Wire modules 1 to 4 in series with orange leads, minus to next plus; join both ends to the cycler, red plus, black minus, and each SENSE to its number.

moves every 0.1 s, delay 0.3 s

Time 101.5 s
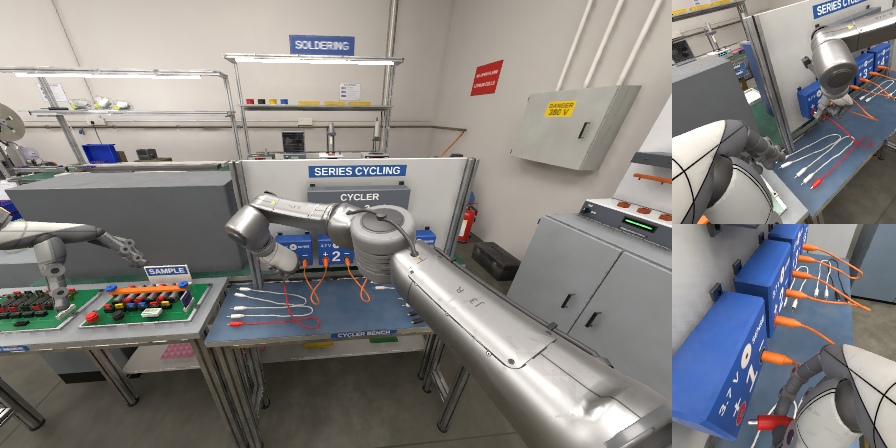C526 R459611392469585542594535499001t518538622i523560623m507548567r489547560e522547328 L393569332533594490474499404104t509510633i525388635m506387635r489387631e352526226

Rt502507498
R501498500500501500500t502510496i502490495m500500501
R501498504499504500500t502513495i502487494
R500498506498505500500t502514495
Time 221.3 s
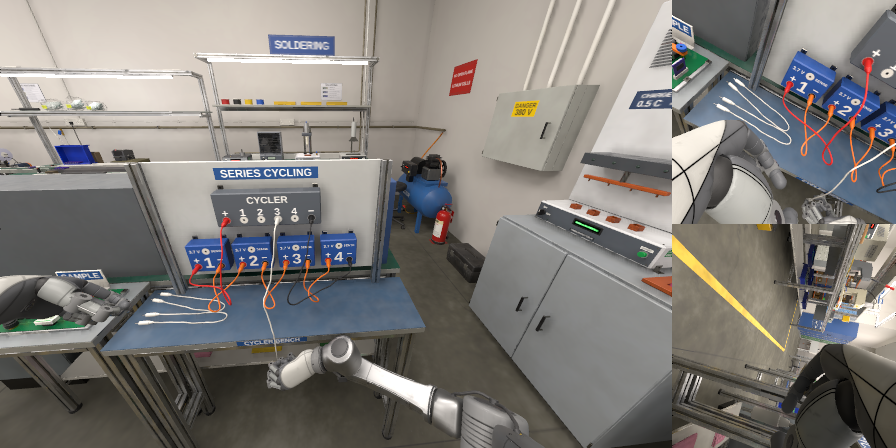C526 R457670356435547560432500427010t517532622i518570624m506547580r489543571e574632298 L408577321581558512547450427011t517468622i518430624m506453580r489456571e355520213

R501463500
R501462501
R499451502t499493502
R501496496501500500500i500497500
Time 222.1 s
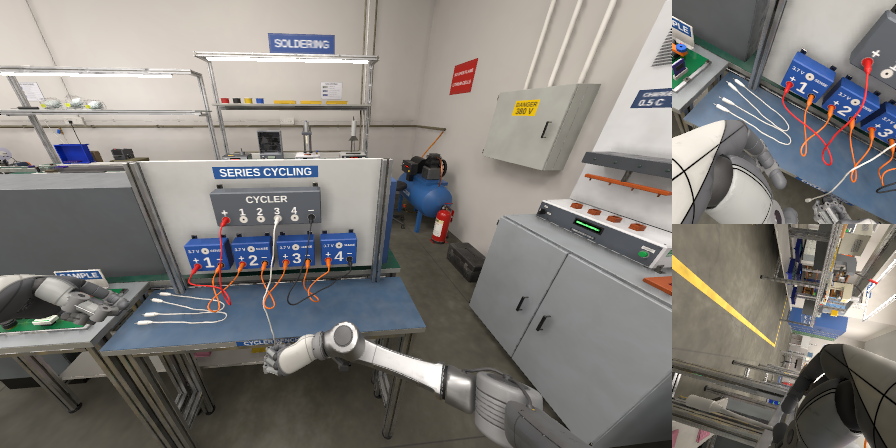C526 R458654354434546560431495428005t517536622i518569624m506547580r489543571e583624304 L408576320580558512547450427011t517468622i518430624m506453580r489456571e356520212

hold
R501498501
hold
R501499501
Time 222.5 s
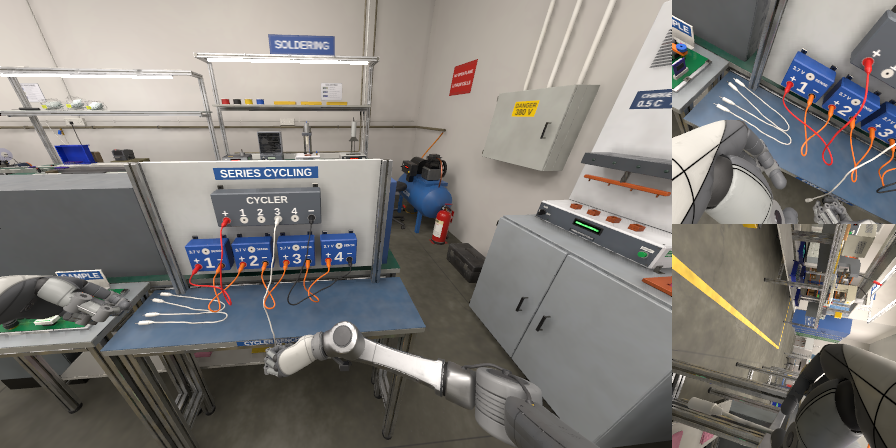C526 R458654354435547560431497428007t517534623i518568624m506547580r489543571e583622306 L408577321581558512547450427011t517468622i518430624m506453580r489456571e355520213

R501499500t499493500
R501500499t499494500
L501499499
R501502500t499495500i500502500
R501507500
R501515499t500498500
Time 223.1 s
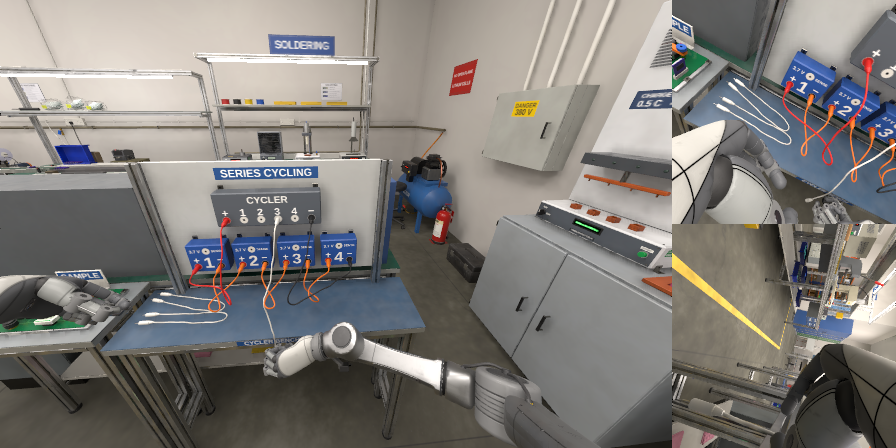C526 R458655353435547560431497427011t516530623i518568624m506547580r489543571e583622306 L408577321581558512547450427011t517468622i518430624m506453580r489456571e355520213

R500526500501499499500t501504500
R500534501502499499500t501505500
R500535502t501505500
R500530503
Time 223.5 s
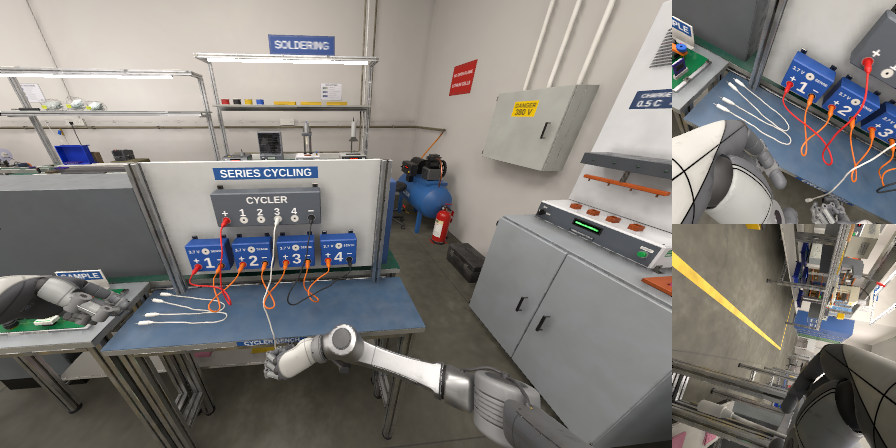C526 R458658353435548560431498427016t516526623i518570624m506547580r489543571e582624305 L408577321580558512547450427011t517468622i518430624m506453580r489456571e355520213

R499520504
R499510503
R501503501
hold
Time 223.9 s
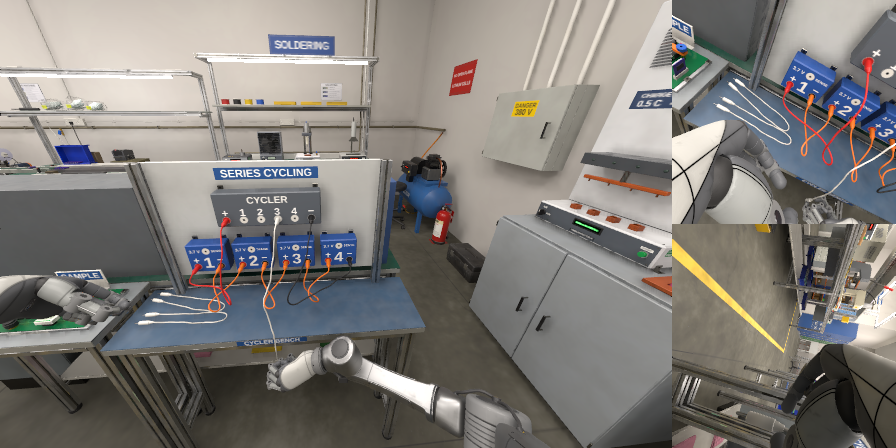C526 R457674355435547559432499426011t516531623i518570624m506547580r489543571e574633297 L408577321580558512547450427011t517468622i518430624m506453580r489456571e355520213

hold
hold
R500499500
Rt501503500i500497500
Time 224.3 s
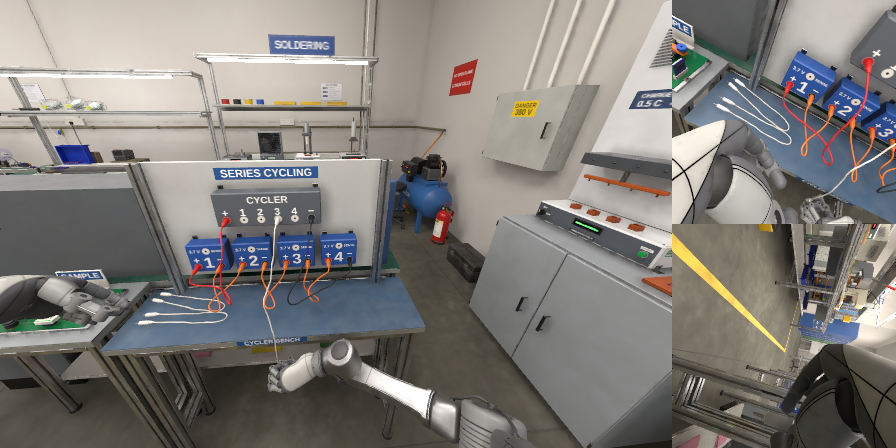C526 R457676356435547560432500427011t517532623i518570624m506547580r489543571e573633297 L408577321580558512547450427011t517468622i518430624m506453580r489456571e355520213

R500498500t501506500i500494500
R501498500501500500500
R501498499t501506500i501494500
Rt501506500i501494500
Rt501506500i501494500
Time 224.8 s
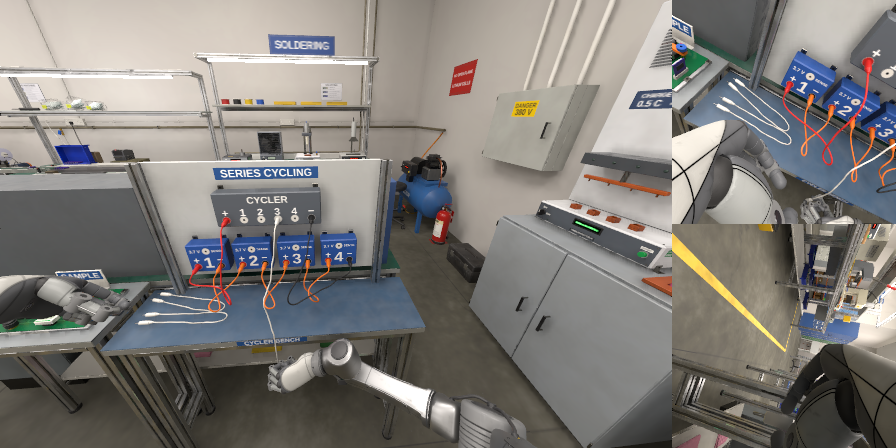C526 R457676356435547560432500427007t517534623i518568624m506547580r489543571e573633297 L408577321581558512547450427011t517468622i518430624m506453580r489456571e355520213

Rt501508496i501492495m500500499r500500499
R501497498t502519490i504480487m500500497r500500497
R502493494501500500500t503529483i506472478m500500496
R504481483503497497500t504530484i507471479r500500497
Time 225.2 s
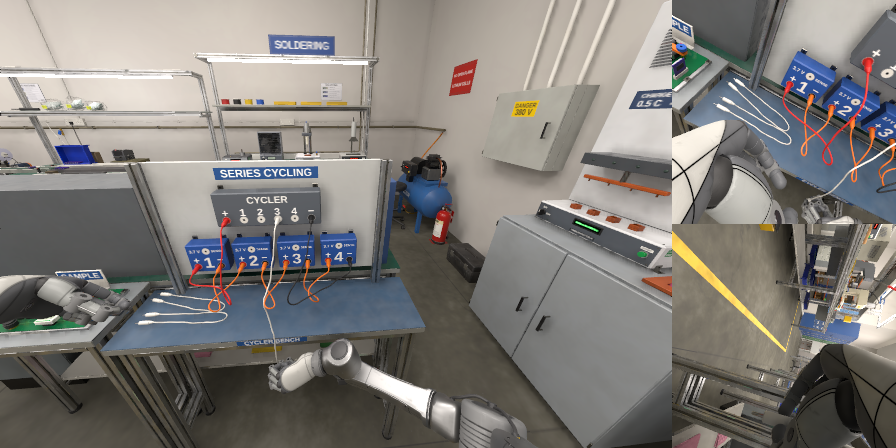C526 R457676356435547560432500427000t518539624i519564626m507547580r489543571e573633297 L408577321581558512547450427011t517468622i518430624m506453580r489456571e355520213

R506470473504494494500t503530485m500500497r500500497
R507464471506490492500t503529486m500500497r500500497
R507463473507488490500t503529485m500500497r500500497
R507463477507487488500t503529485m500500497r500501497
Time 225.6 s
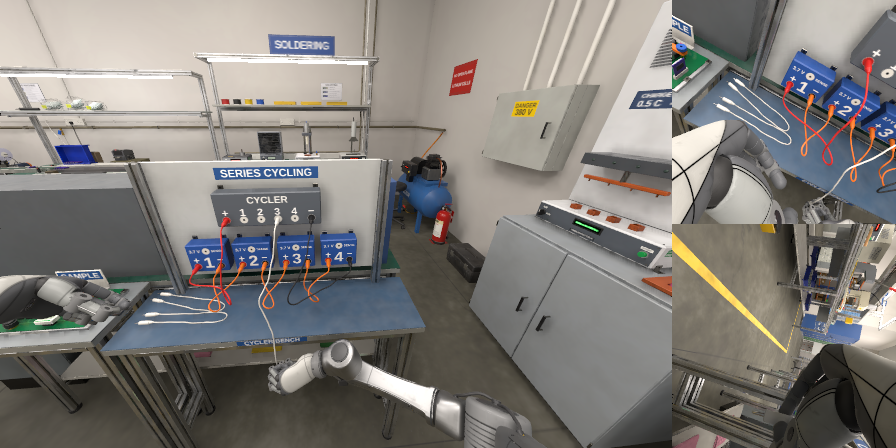C526 R458670351435547560434505425000t518541621i519562623m507547576r489543568e581627302 L408577321581558512547450427011t517468622i518430624m506453580r489456571e355520213

R506462481507486488500t503529485m500500497r500501497e503450535
R506462484507486488500t503529485m500500497r500501497e497453529
R506462487507487488500t503529486m500501497r500501498
R506461491507487488500t503529486
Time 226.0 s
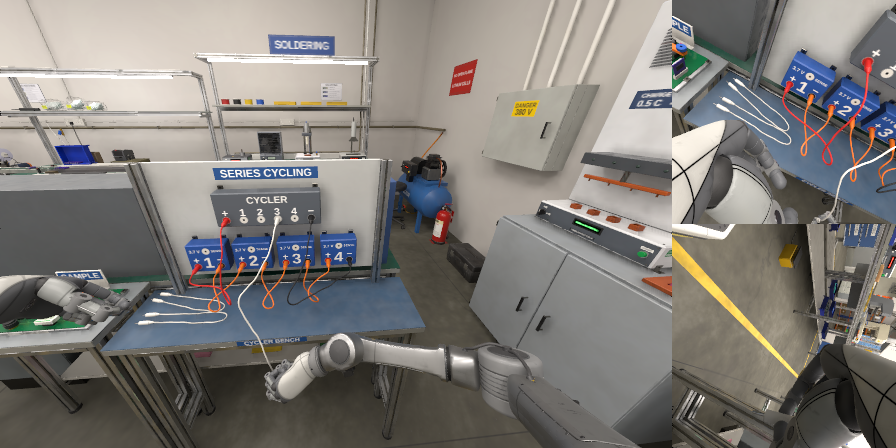C526 R461655340433551554450523417000t518541621i519562623m507547572r489544564e587605318 L408577321581558512547450427011t517468622i518430624m506453580r489456571e355520213

R505461493507487487500t503529486m500501498r500501499
R504460495507487487500t503529485m500501499r500501499
R504459497507487488500t503529485
R504459499508487488500t503529485
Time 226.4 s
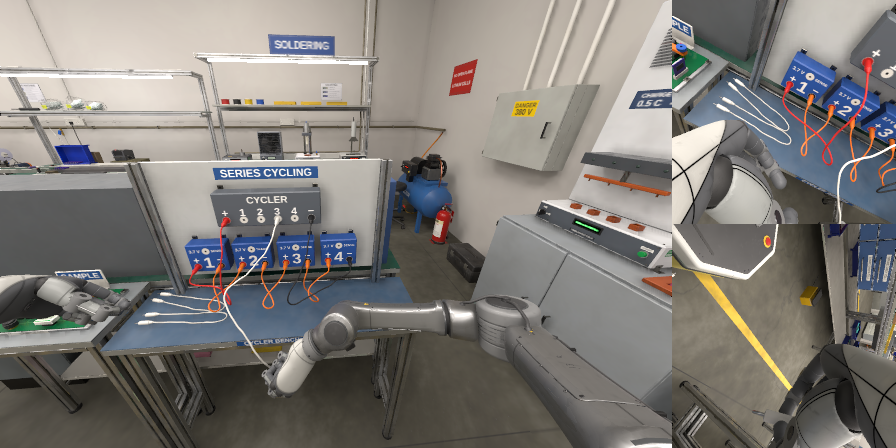C526 R463639335433557547472539412000t518541621i519562623m507548569r489545561e584585328 L408576321581558512547450427011t517468622i518430624m506453580r489456571e355520213

R504459501508487488500t503529486
R504460503507487488500t503529486
R503459505507487488500t503529486
R502459506508488488500t503529485
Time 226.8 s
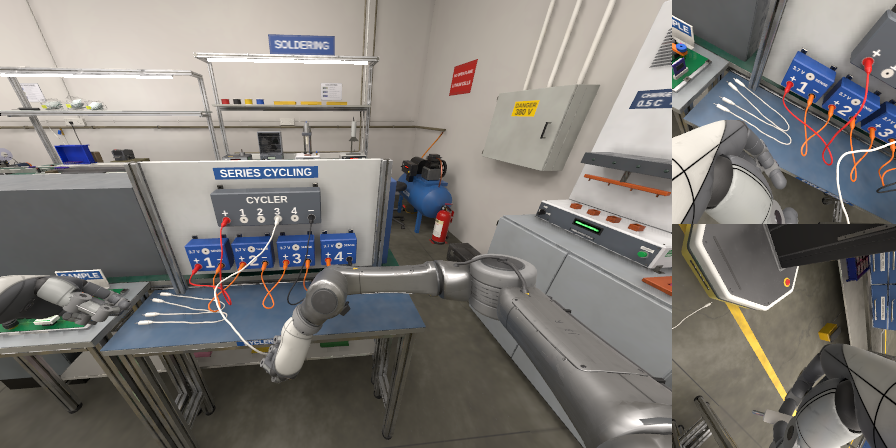C526 R465624333435563542494551414000t518541621i519562623m507548568r489546560e580570332 L408577321581558512547450427011t517468622i518430624m506453580r489456571e355520213

R500460508508488488500t503529485
R499460510508487488500t503529485
R498460512508487488500t503529486
R499462515508488488500t503529486
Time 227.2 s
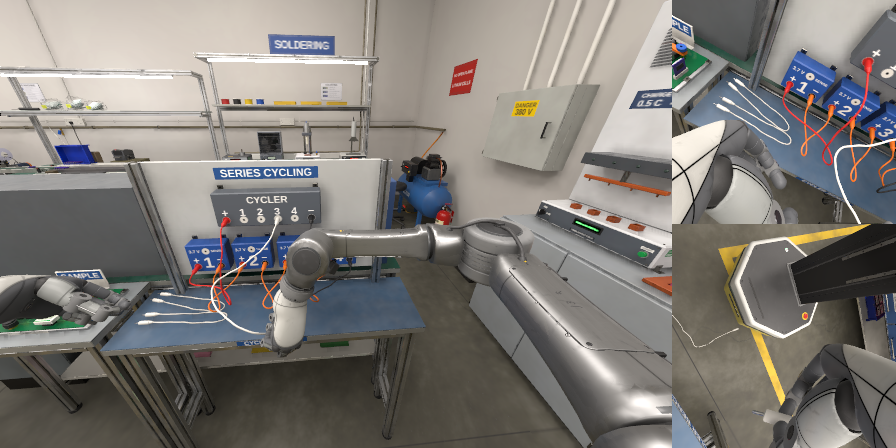C526 R466607335439570538519559422000t518541621i519562623m507548568r489546560e572553335 L408577321581558512547450427011t517468622i518430624m506453580r489456571e355520213

R499465518508488488500t503529486
R499470523508488488500t503529485
R499476528508488488500t503529485
R499485533508488488500t503529485
